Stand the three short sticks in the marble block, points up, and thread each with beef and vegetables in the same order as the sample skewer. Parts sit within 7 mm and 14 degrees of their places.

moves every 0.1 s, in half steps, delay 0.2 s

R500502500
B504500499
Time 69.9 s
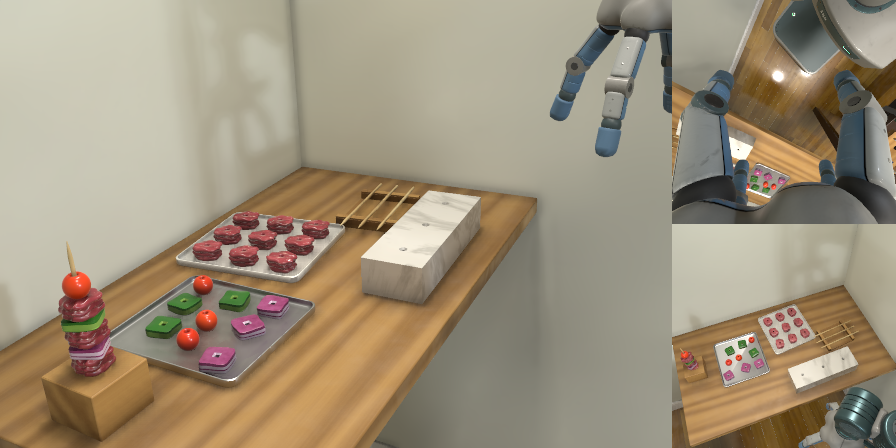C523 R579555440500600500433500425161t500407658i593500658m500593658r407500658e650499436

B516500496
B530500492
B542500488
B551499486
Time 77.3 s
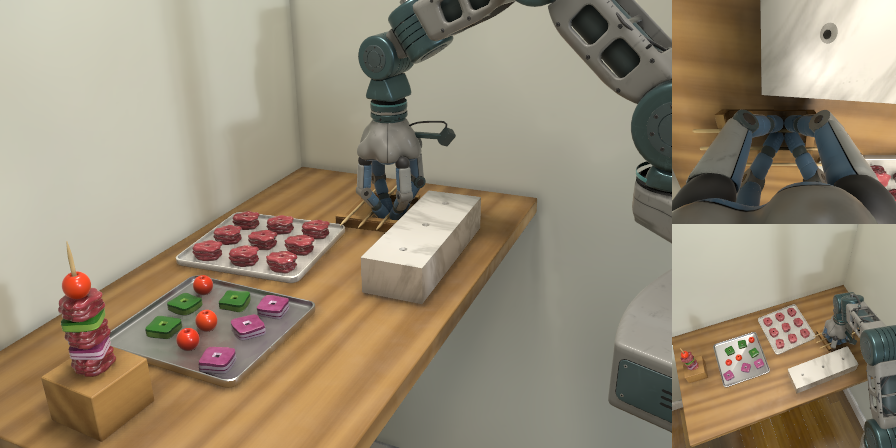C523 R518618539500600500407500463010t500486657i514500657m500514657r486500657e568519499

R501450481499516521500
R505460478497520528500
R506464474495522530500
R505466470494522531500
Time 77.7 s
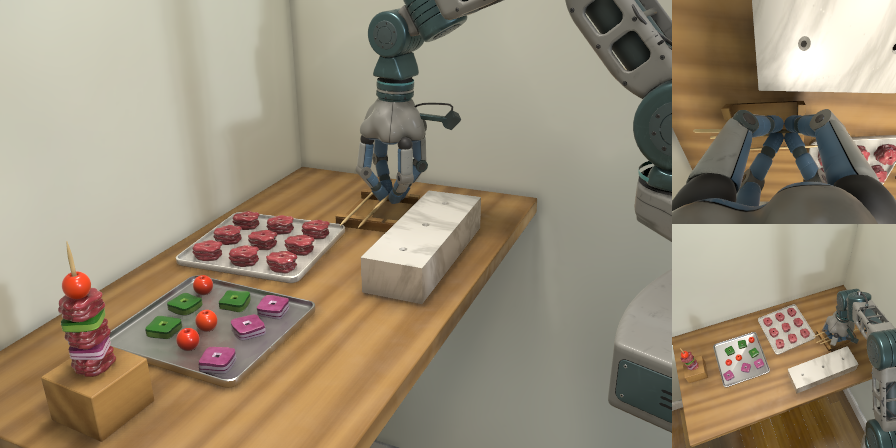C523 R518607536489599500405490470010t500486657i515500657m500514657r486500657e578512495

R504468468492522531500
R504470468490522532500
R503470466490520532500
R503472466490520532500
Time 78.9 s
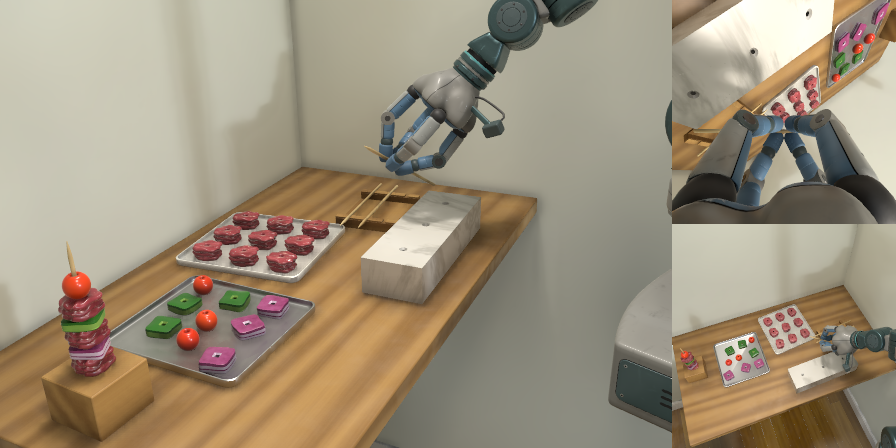C523 R519588515431572499429432518010t500486657i515500657m500514657r486500657e608500481

R504482460481512530500e527502501
R501482458481510530500e527506509
R503484458479510530500e520508513
R503486456479508530500e508512516
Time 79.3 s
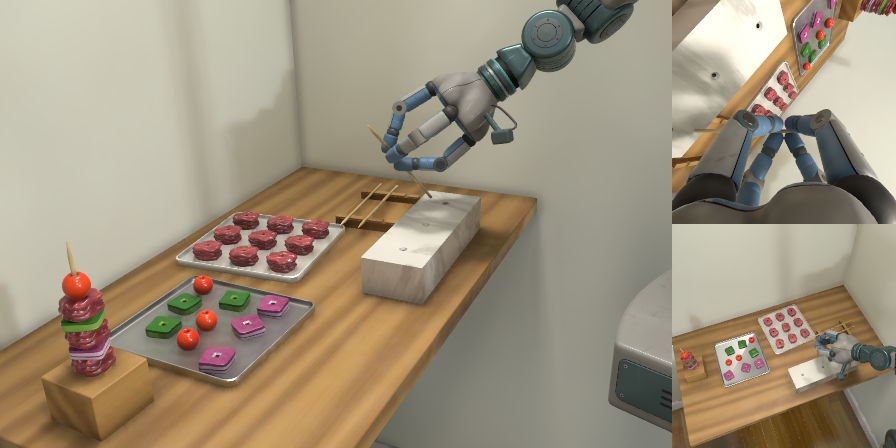C523 R519582506415553498450421536010t500486657i515500657m500514657r486500657e615500480

R503486456479508530500e501516518
R503488458479508530500e492526525
R501488456477506531500e488536526
R501488456477504531500e484544525
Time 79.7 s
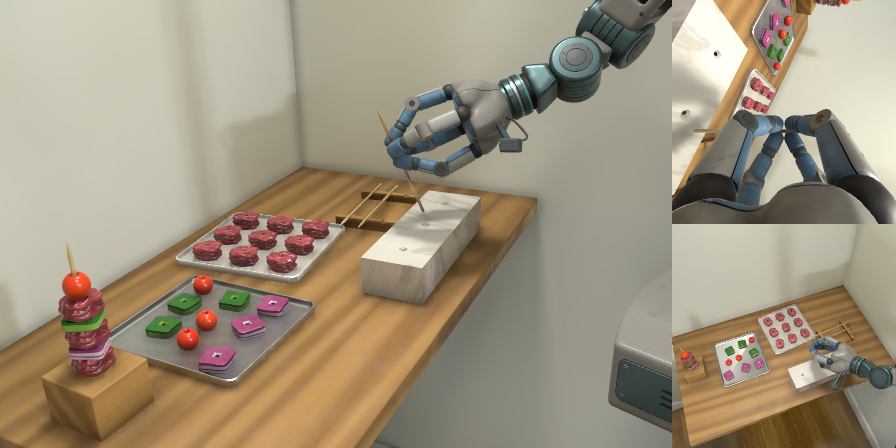C523 R519578498406535498469419550010t500486657i515500657m500514657r486500657e616502482

R503488456477502531500
R501496458481502530500
R500508461482500525500
R500512469488500518500
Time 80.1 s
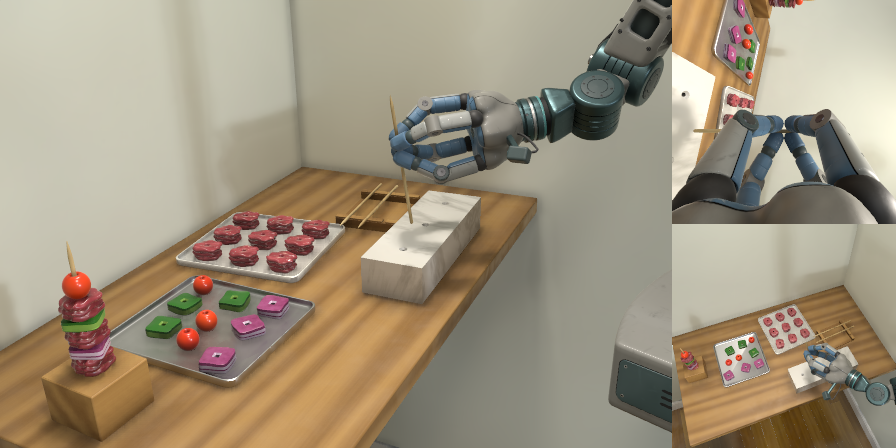C523 R520574488401513498488424564010t500486657i515500657m500514657r486500657e613510487

R500508484494498510500e509534481
R498504494499498504500
hold
hold
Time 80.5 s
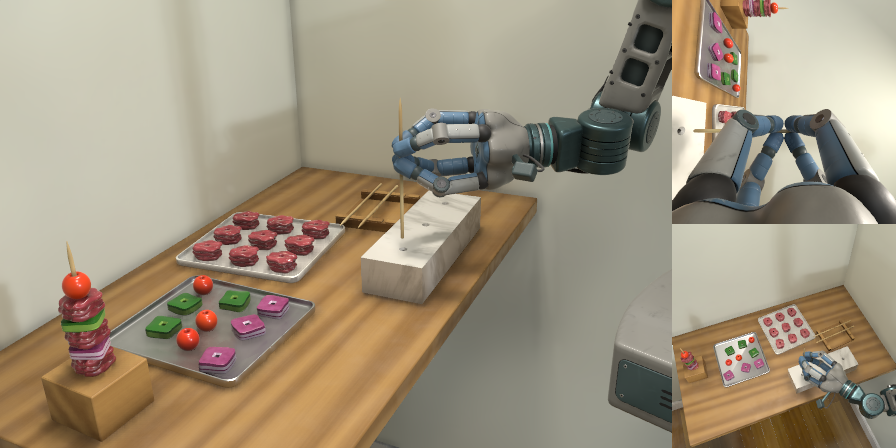C523 R519575482400500498499430571010t500486657i515500657m500514657r486500657e609522487

hold
hold
R502514501
R504524501e502516499
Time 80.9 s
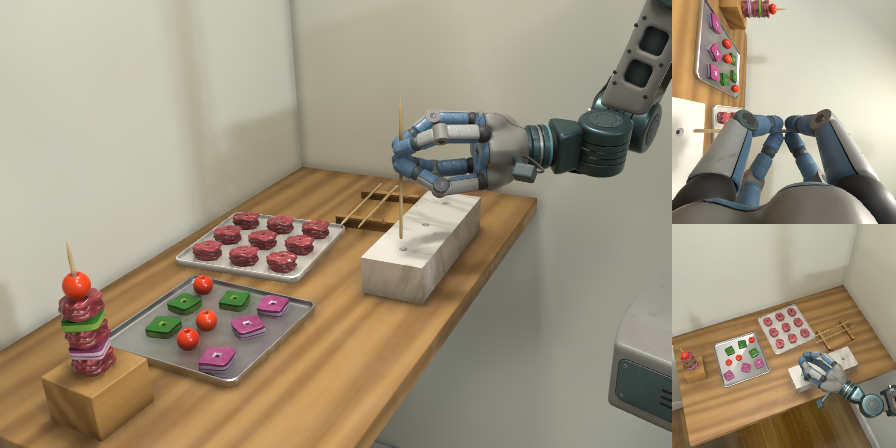C523 R520575482400500498498429571010t500486657i515500657m500514657r486500657e609522487

R502522501e505514495
R501520502e501514498
R500522500e499516498
R502528499499500498500e500520500
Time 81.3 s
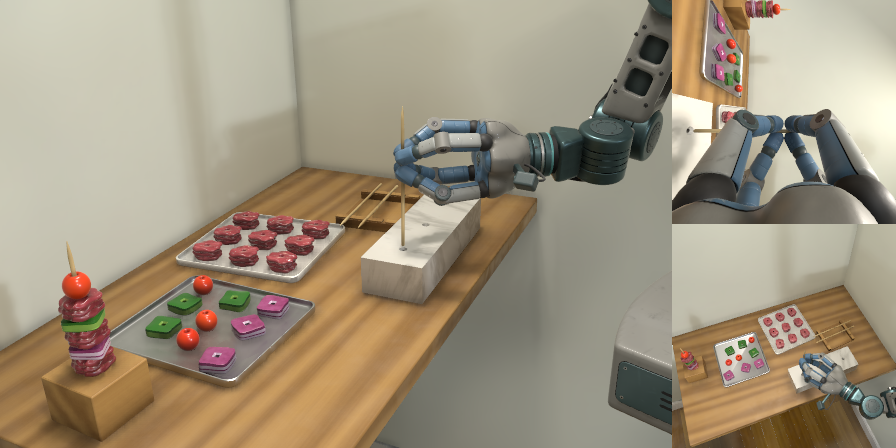C523 R520579482400500498498429571010t500486657i515500657m500514657r486500657e610525487

R502536499e502532499
R500542500e501540498
R500544500t500503499i497499499m500498499r503499499e503542495
R500538500e501536498
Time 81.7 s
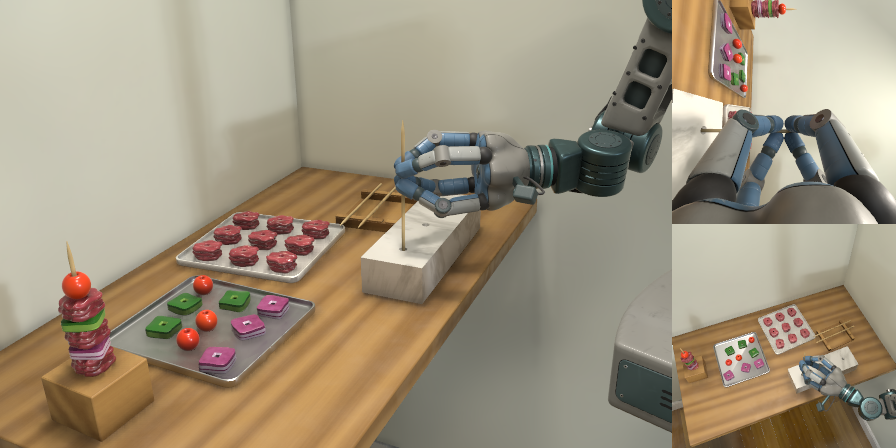C523 R520585482400501498498429571010t500486657i515500657m500514657r486500657e610532487

R500524500e505522495
R500510500e503506497
hold
R500504500
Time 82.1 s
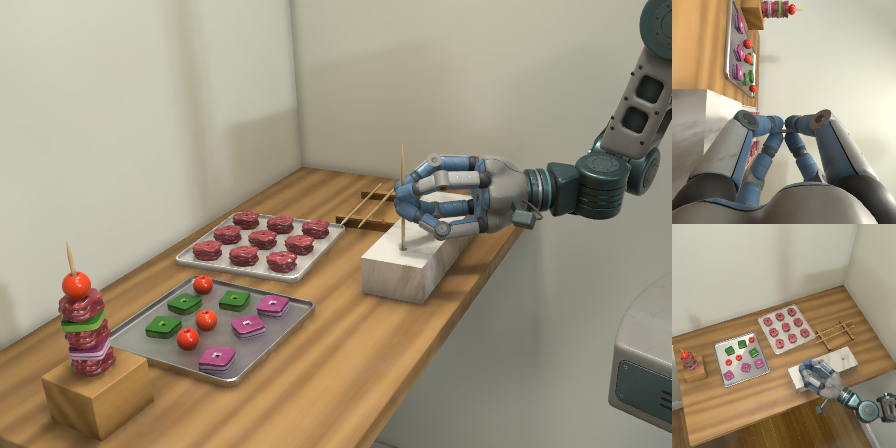C523 R520591483400500498498429571010t500486657i515500657m500515657r486500657e610538486

hold
Rt500501499i499500499m500498499r502500499
Rt500499500i499500500m500499500r501500500
R502502501t500498500i502500500m500502500r498500500e509500494
Rt500496500i504500500m500505500r495500500
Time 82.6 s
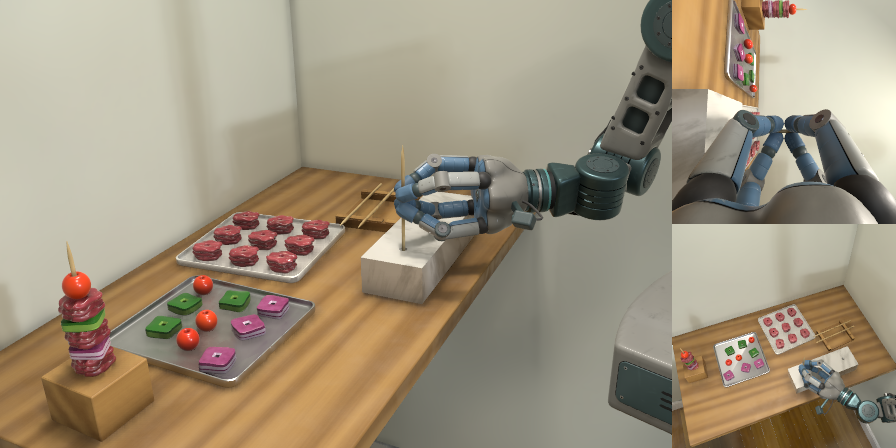C523 R520591482400501498498429571010t500485657i515500657m500515657r485500657e610537486

Rt500493500i507500500m500508500r493500500
Rm500506500r494500500
Rt500497500m500503500
Ri501500500r499500500
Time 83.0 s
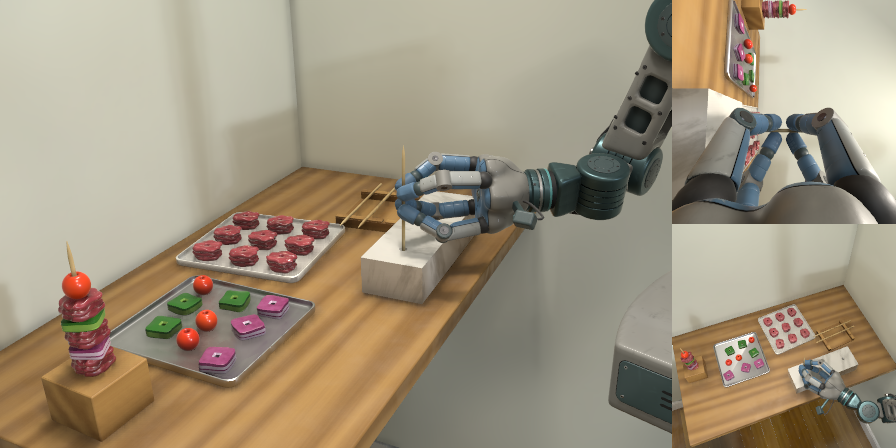C523 R520591483400501498498429571022t500480657i520500657m500520657r480500658e611537486

hold
R502500499
R513498503e515498496
R532494510e534494495
R534492520505498495500
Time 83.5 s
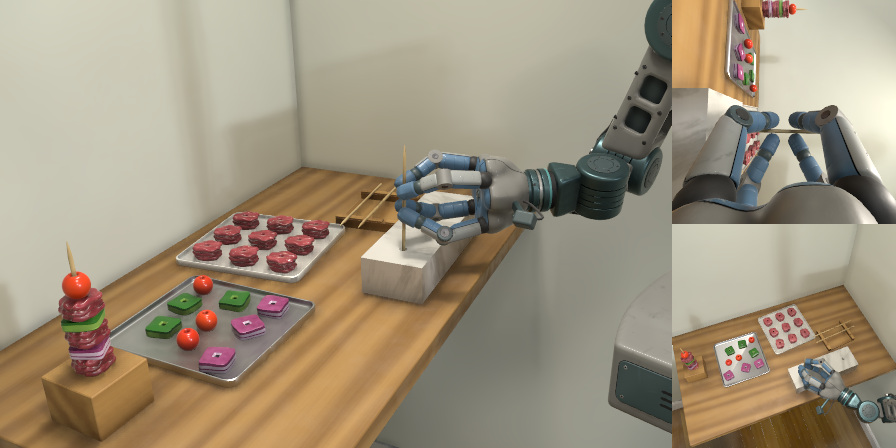C523 R521591483400501498498429571025t500478657i522500657m500522657r478500658e611537485

R521494532514498482500
R504498538520498474500
R494500541523496469500
R488502542522496467500
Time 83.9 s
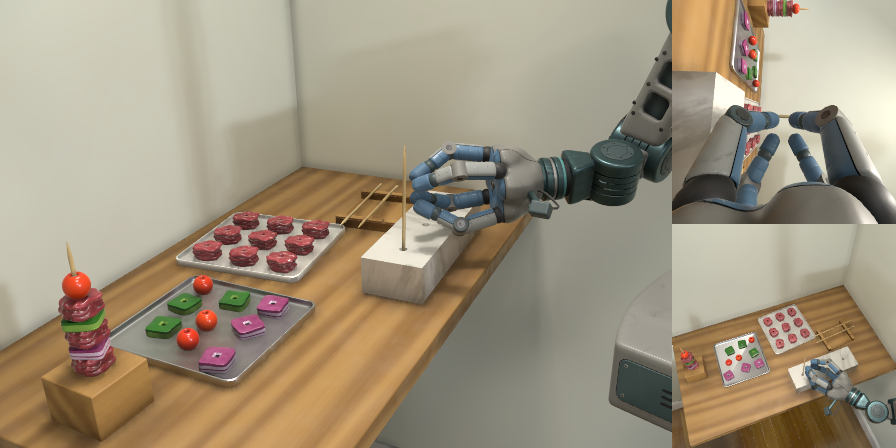C523 R526590488400509497492425566025t500478657i522500657m500522657r478500658e619528485

R486502541522496467500
R486502541522494467500
R486500541522492467500
R484502541522492467500
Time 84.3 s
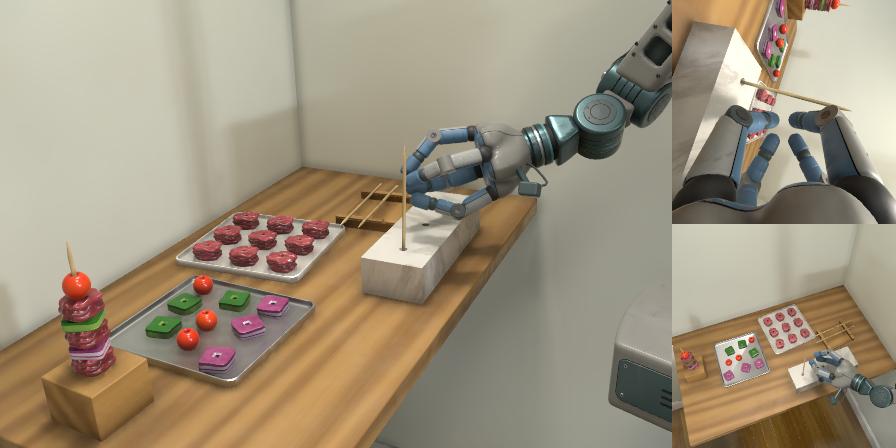C523 R524590496405531497472419552025t500478657i522500657m500522657r478500658e622516481

R484502541522492467500
R484502541520490468500
R484500541521488470500
R483502539519486470500
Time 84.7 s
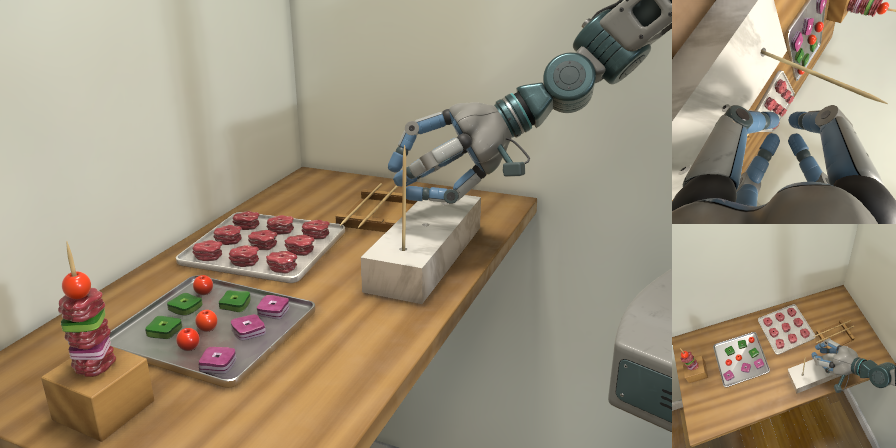C523 R521591504414550498453421538025t500478657i522500657m500522657r478500658e621512480

R483502539519486468500
R482504540519484468500
R482502540517484469500
R483504539514484467500
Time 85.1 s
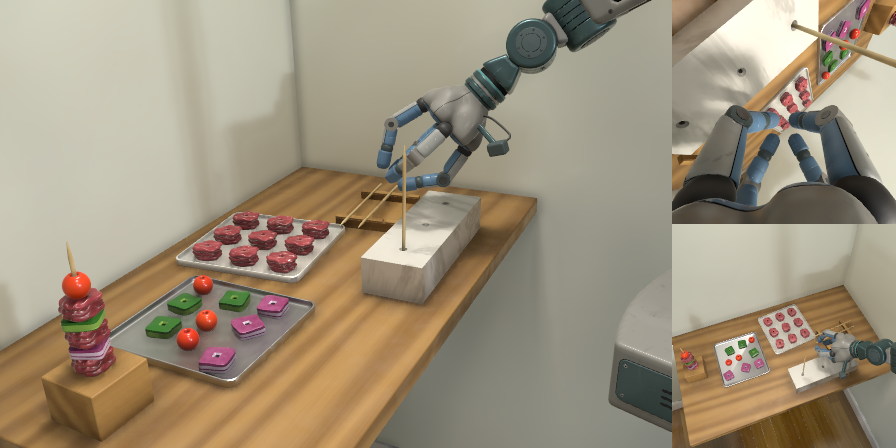C523 R518591514429571498430431520025t500478657i522500657m500522657r478500658e615511484

R483504539514482467500
R482504540515480469500
R482504540513480470500
R482504540510480468500
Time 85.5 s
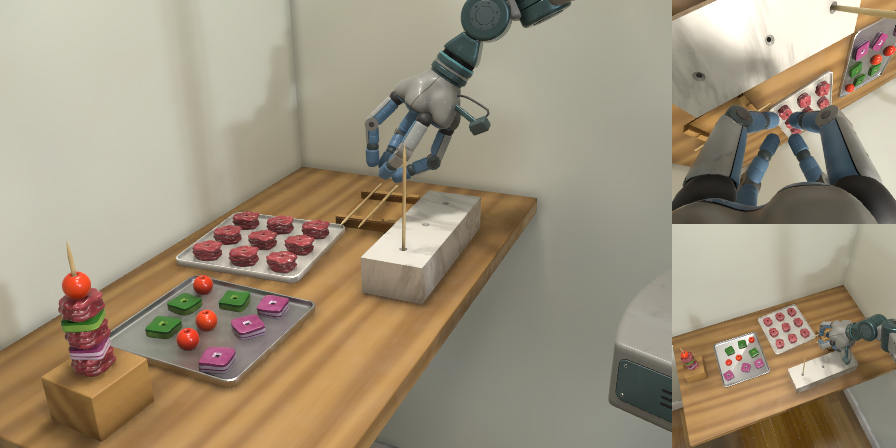C523 R515592521445584498416446505025t500478657i522500657m500522657r478500658e607512488

R482504540510480468500
R482506540510478468500
R482506540508478469500
R480506540506478467500
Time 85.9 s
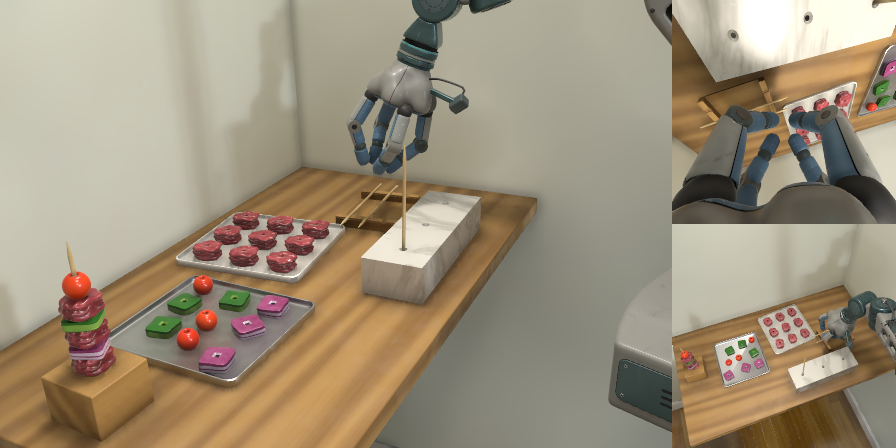C523 R512592530466594499407466488025t500478657i522500657m500522657r478500658e594517495

R480508540506478467500
R483516538505480472500
R484528535503484479500e434558515
R490528525502490485500
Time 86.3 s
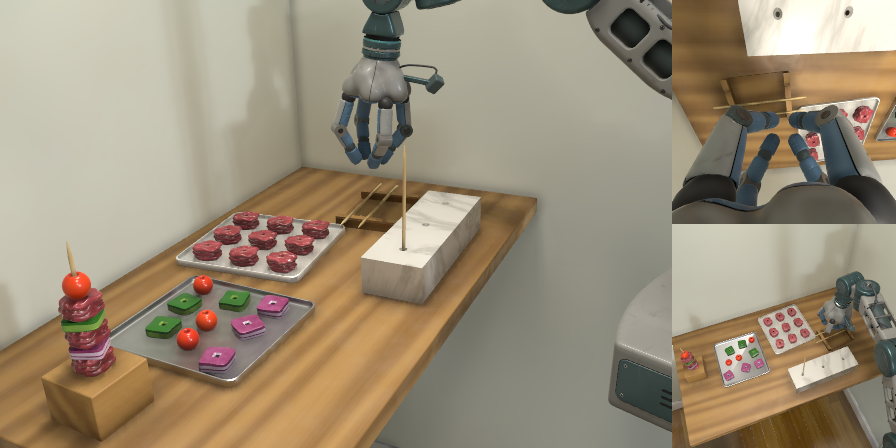C523 R509593539489599499405489471025t500478657i522500657m500522657r478500658e577524501

R495518512
R498506501502498499500
R500504500
hold
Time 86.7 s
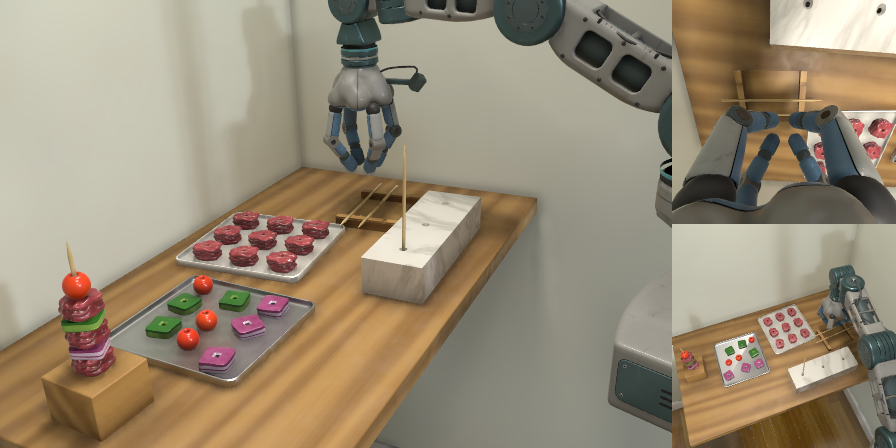C523 R507597544500600499407500463025t500478657i522500657m500522657r478500658e566533503

R500506500
R506522498
R512544497
R515562494
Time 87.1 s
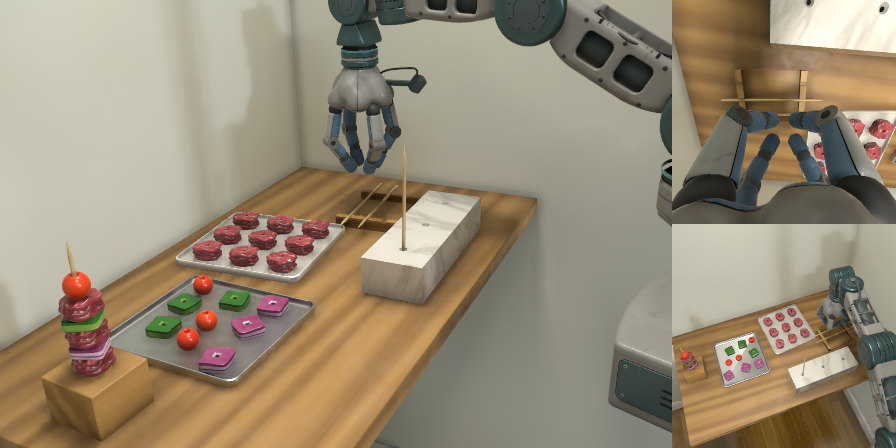C523 R507598544500600500407500463025t500478657i522500657m500522657r478500658e567533503

R517570493
R511566495
R506556498
R501542498
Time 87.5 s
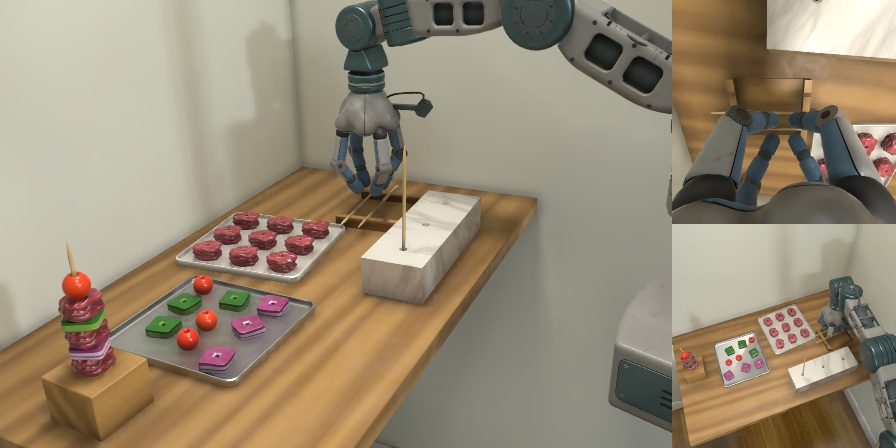C523 R510609543500600500407500463025t500478657i522500657m500522657r478500658e569535503

R502528499
R500514500
hold
hold
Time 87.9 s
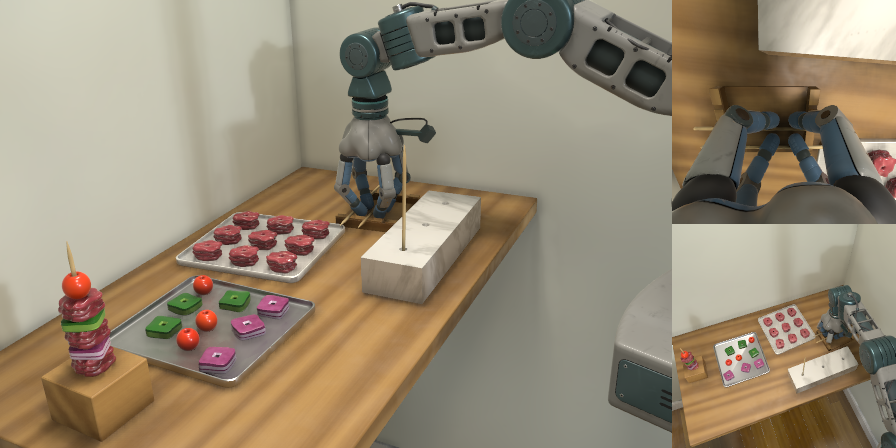C523 R510618542500600500407500463025t500478657i522500657m500522657r478500658e569537503

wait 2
Rt500505500i495500500m500495500r505500500
hold
Rt500505500i495500500m500495500r505500500
Rt500505500i495500500m500495500r505500500
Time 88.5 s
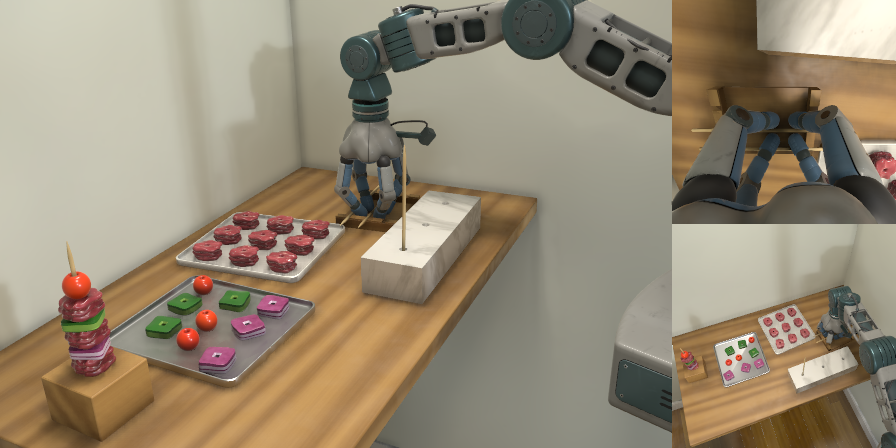C523 R510619542500600500407500463021t500481658i520500657m500520657r480500658e569538503

Rt500505500i495500500m500495500r505500500
Rt500503500i495500500m500495500r505500500
Rt500502499i498500499m500498499r503500499
Rt500503498i496500497m500496497r504500497
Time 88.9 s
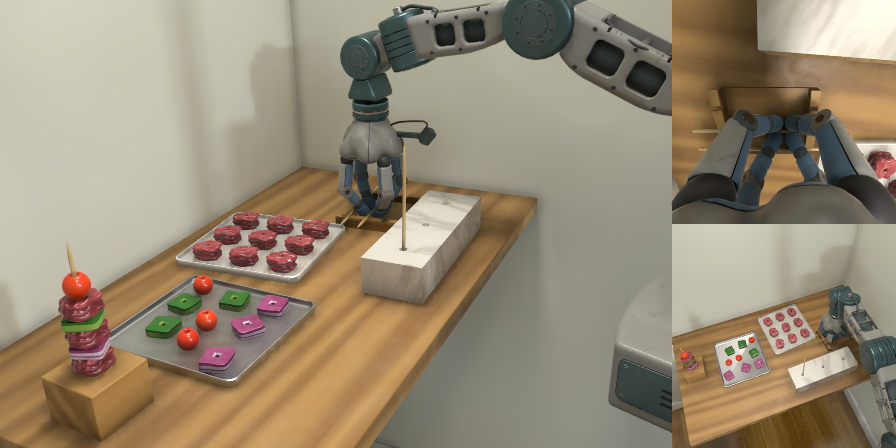C523 R510619543500600500407500463011t500485658i515500658m500515658r485500658e569538503

R502488499
R503460497501502502500
R504446493501510510500i497500499e533472493
R508452490500518523500
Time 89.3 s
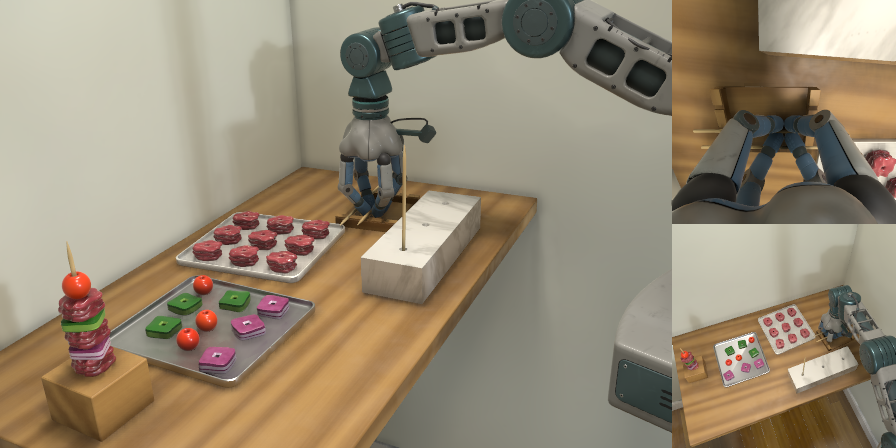C523 R511615542499600500407499463010t500486657i514500657m500514657r486500657e570535503

R511462487499522529500
R511464480498524532500
R510468477496524532500
R513468478494524533500
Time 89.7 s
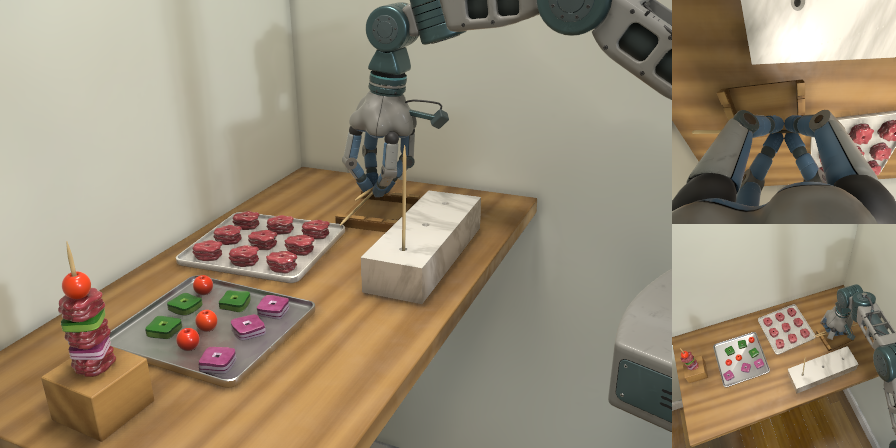C523 R512606540484599502404485475010t500486657i514500657m500514657r486500657e580530501

R515470478494522533500
R514470476492522533500
R514472474490522532500
R514472476490522532500
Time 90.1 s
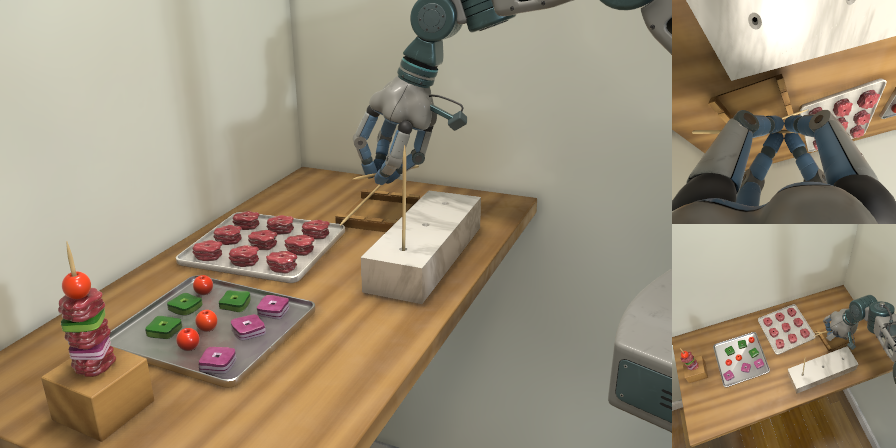C523 R514598535459591504409460495010t500486657i514500657m500514657r486500657e599520495

R514474476490520532500
R516474473488518534500
R516476473486518533500
R516476473486518533500
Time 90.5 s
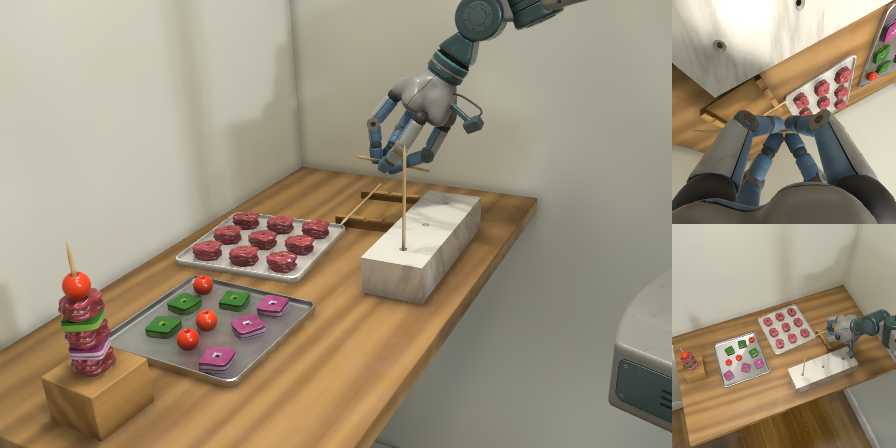C523 R516593530442582505419442510010t500486657i514500657m500514657r486500657e608516490

R515476471486516533500
R515478471484516533500e539496475
R515480471481514532500i496500498m500498499e537500476
R515482471481514532500
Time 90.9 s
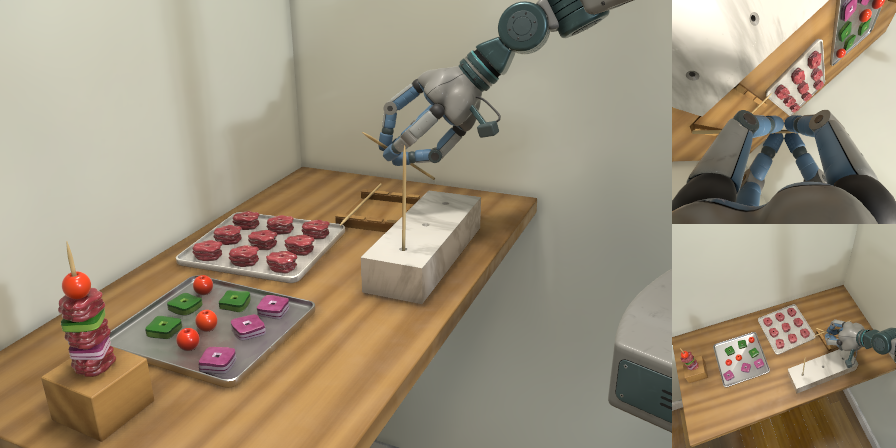C523 R520586524423564507440425528010t500486657i514500657m500514657r486500657e620513482

R517482469482512534500
R517482469482510534500
R517484471481510532500
R515486469480508532500
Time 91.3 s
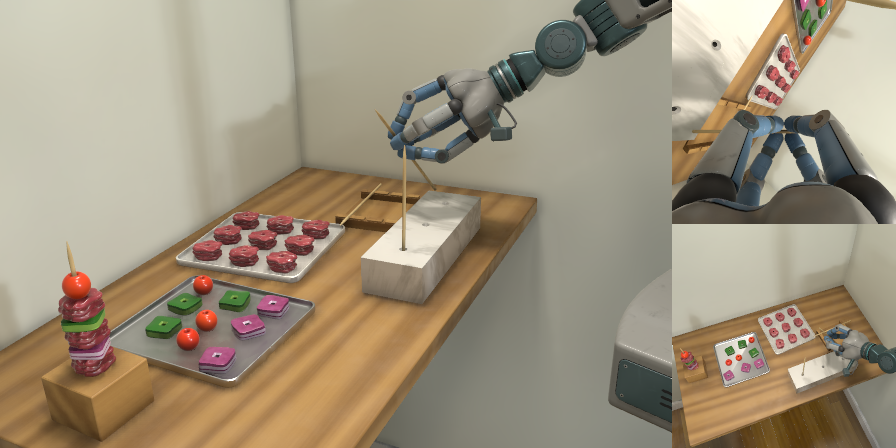C523 R522581518412547507460419542010t500486657i514500657m500515657r486500657e625513479

R514486467480506532500
R516486467480506532500
R516486467480506534500
R516488467478504535500
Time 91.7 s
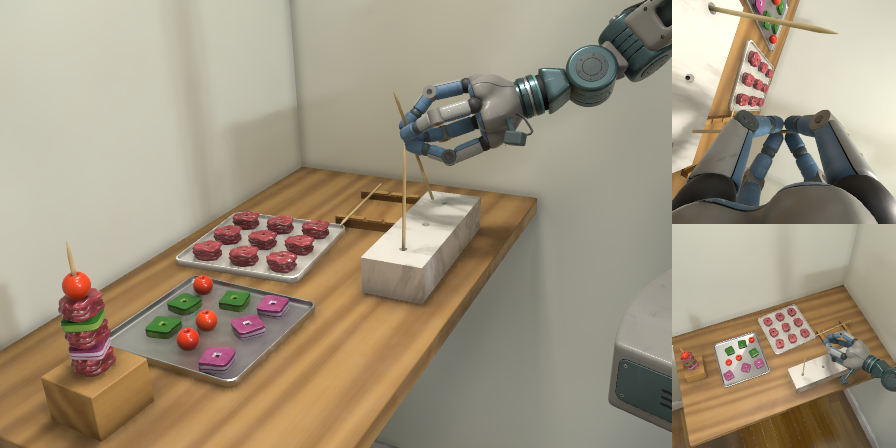C523 R526577510403524508484420558010t500486657i514500657m500515657r486500657e628515478

R515496469479502530500
R515508469484500527500e491550519
R510514477491498519500e493546512
R505510488496498509500e497526505
